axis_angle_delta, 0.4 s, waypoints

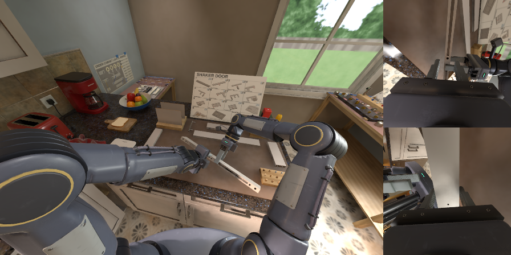R 437 -160 1036, -48 48 -74, 54 -50 -68, 57. L 415 -91 1087, 50 -49 -71, 50 -51 70, 36. Base. Head -2 41. Camera 57 -5 1599, 75 -3 -66, -4 -100 0

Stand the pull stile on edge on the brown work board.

right position: -0.6 0.2 0.4; rotation: 0.39 0.77 -0.50 2.7; gripper: 4.7
left position: 1.0 -0.9 -1.3; rotation: -0.91 -0.30 0.28 0.3
base: 0.0 0.0 0.0
